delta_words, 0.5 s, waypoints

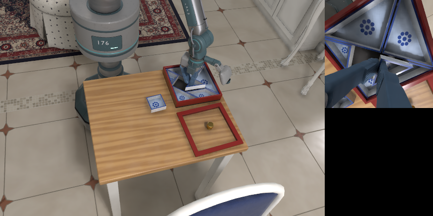R 217 956 828, 1 100 0, 87 -1 -49, 2. Base. Camera 1007, 8 81 58, 100 -9 0

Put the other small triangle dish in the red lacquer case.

R down 13 away 1 close 2
